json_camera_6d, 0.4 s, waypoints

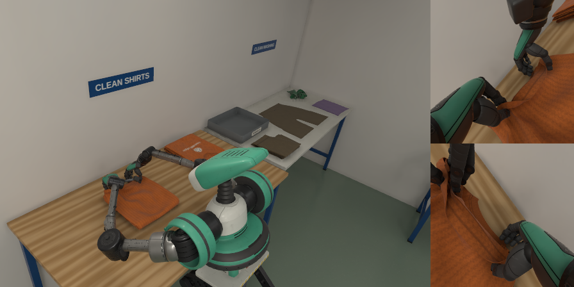R -465 213 1770, -1 88 48, -97 -12 21, 51, tips 15 14 124, 21 81 125, 4 80 125, -12 81 121, -28 83 109. L -530 237 1620, -23 68 69, 39 72 -57, 0, tips 15 -35 125, 21 -51 126, 6 -49 127, -13 -47 122, -28 -49 110. Base. Camera 1964, 11 -85 -51
{"right": {"position": [-0.465, 0.213, 1.770], "rotation": [-0.245, 0.460, -0.853, -0.970, -0.123, 0.212], "gripper": 0.051, "thumb": [0.015, 0.014, 0.124], "index": [0.021, 0.081, 0.125], "middle": [0.004, 0.080, 0.125], "ring": [-0.012, 0.081, 0.121], "little": [-0.028, 0.083, 0.109]}, "left": {"position": [-0.530, 0.237, 1.620], "rotation": [0.890, -0.141, 0.435, 0.394, 0.717, -0.574], "gripper": 0.000, "thumb": [0.015, -0.035, 0.125], "index": [0.021, -0.051, 0.126], "middle": [0.006, -0.049, 0.127], "ring": [-0.013, -0.047, 0.122], "little": [-0.028, -0.049, 0.110]}, "base": [0.000, 0.000, 0.000]}

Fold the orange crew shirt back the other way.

{"right": {"position": [-0.462, 0.214, 1.770], "rotation": [-0.246, 0.462, -0.852, -0.969, -0.124, 0.212], "gripper": 0.041, "thumb": [0.015, 0.019, 0.124], "index": [0.021, 0.076, 0.125], "middle": [0.004, 0.075, 0.125], "ring": [-0.012, 0.076, 0.121], "little": [-0.028, 0.079, 0.109]}, "left": {"position": [-0.531, 0.238, 1.620], "rotation": [0.890, -0.142, 0.434, 0.395, 0.717, -0.574], "gripper": 0.000, "thumb": [0.019, -0.070, 0.108], "index": [0.018, -0.031, 0.116], "middle": [0.005, -0.038, 0.121], "ring": [-0.013, -0.047, 0.122], "little": [-0.028, -0.050, 0.110]}, "base": [0.000, 0.000, 0.000]}
